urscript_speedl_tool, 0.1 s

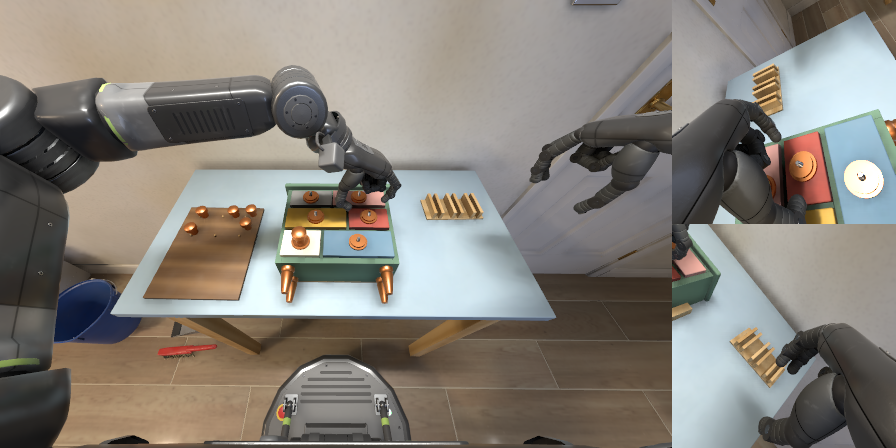R 343 240 248, 0 100 0, -33 0 94, 55, tips 15 12 125, 24 81 125, 6 82 125, -10 40 66, -22 39 59. L 60 330 299, 3 100 -8, -97 0 -26, 40, tips 15 -9 115, 15 -84 116, 6 -44 72, -10 -41 63, -21 -39 56. Base. Head 0 46. Camera 469, 0 80 60, 100 0 0

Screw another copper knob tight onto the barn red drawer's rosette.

speedl(in_tool([0.000, 0.000, 0.000, 0.00, 0.00, 0.00]), a=5) # right
rq_move(110) # right
set_thumb([0.000, 0.000, 0.000]) # right
set_index([0.000, 0.000, 0.000]) # right
set_middle([0.000, 0.000, 0.000]) # right
set_ring([0.000, 0.000, 0.000]) # right
set_little([0.000, 0.000, 0.000]) # right
speedl(in_tool([-0.067, 0.152, -0.035, 0.02, -0.05, -0.07]), a=5) # left
rq_move(148) # left
set_thumb([0.000, 0.000, 0.000]) # left
set_index([0.000, 0.000, 0.000]) # left
set_middle([0.000, 0.000, 0.000]) # left
set_ring([0.000, 0.000, 0.000]) # left
set_little([-0.002, -0.001, 0.010]) # left
set_base([0.000, 0.000, 0.00])
set_head([0.00, 0.00])
